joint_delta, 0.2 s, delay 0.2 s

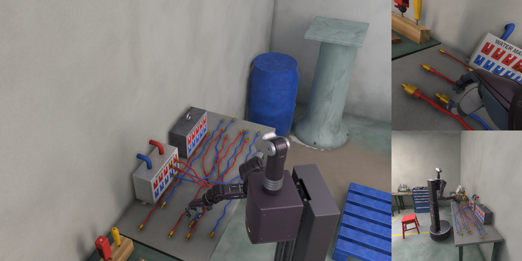R joints -37 23 18 120 20 -44 38, 304 -322 42, 21 22 -95, 85 -53 6, 26, tips 13 20 104, 19 59 105, 5 59 105, -8 34 55, -18 33 50. Torso joints 790. Base. Camera 368 852 1508, -6 -78 -62, -99 10 -3

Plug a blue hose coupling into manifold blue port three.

R521492478456493533488500t500500500m500500500l500500500 B500500500
